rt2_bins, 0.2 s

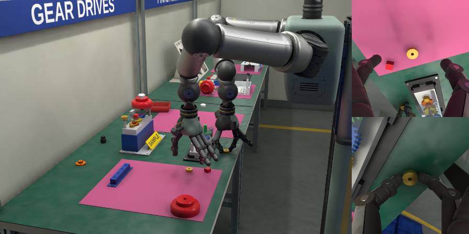R 331 5 17, 0 0 -100, -77 -64 0, 22, tips 0 -21 145, 23 102 130, 0 19 147, -23 100 131. L 429 219 67, 0 0 -100, 92 -39 0, 97, tips 0 60 146, 23 -99 132, 0 -55 147, -23 -100 132. Base. Camera 115 1469 642, 26 -91 -32, -96 -27 -1

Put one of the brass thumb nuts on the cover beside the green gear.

0 128 128 128 128 128 128 242 128 128 128 128 127 128 128 127 127 128 127 129 129 121 116 126 128 109 88 128 125 128 128 128 128 128 133 128 128 128 128 128 128 128
